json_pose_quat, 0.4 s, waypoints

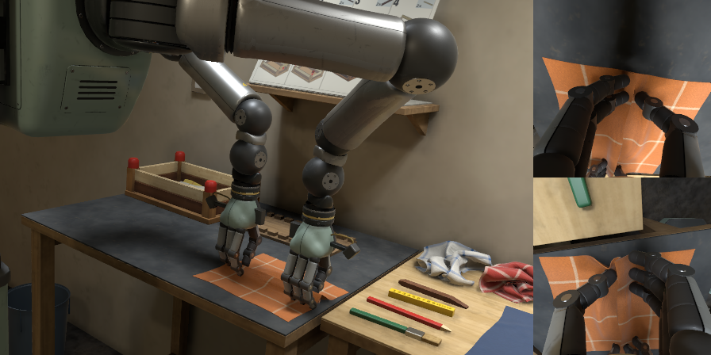R 440 -246 17, -1 -1 -100, -100 -8 1, 14, tips 0 -16 143, 23 17 146, 0 16 146, -23 16 145. L 429 -57 18, -1 1 -100, 99 11 -1, 6, tips 0 25 144, 23 0 145, 0 1 146, -23 -19 146. Base. Camera -345 -850 480, 71 67 -24, 70 -71 9
{"right": {"position": [0.440, -0.246, 0.017], "rotation": [0.008, 0.734, -0.679, -0.003], "gripper": 0.014, "thumb": [0.000, -0.016, 0.143], "index": [0.023, 0.017, 0.146], "middle": [0.000, 0.016, 0.146], "ring": [-0.023, 0.016, 0.145]}, "left": {"position": [0.429, -0.057, 0.018], "rotation": [0.005, -0.666, -0.746, 0.000], "gripper": 0.006, "thumb": [0.000, 0.025, 0.144], "index": [0.023, 0.000, 0.145], "middle": [0.000, 0.001, 0.146], "ring": [-0.023, -0.019, 0.146]}, "base": [0.000, 0.000, 0.000]}

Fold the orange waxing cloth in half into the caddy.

{"right": {"position": [0.441, -0.246, 0.015], "rotation": [0.006, 0.734, -0.680, -0.002], "gripper": 0.012, "index": [0.023, 0.015, 0.146], "middle": [0.000, 0.015, 0.145], "ring": [-0.023, 0.015, 0.145]}, "left": {"position": [0.426, -0.058, 0.016], "rotation": [0.007, -0.666, -0.746, 0.001], "gripper": 0.002, "thumb": [0.000, 0.022, 0.144], "index": [0.023, 0.002, 0.145], "middle": [0.000, 0.002, 0.146], "ring": [-0.023, -0.018, 0.146]}}
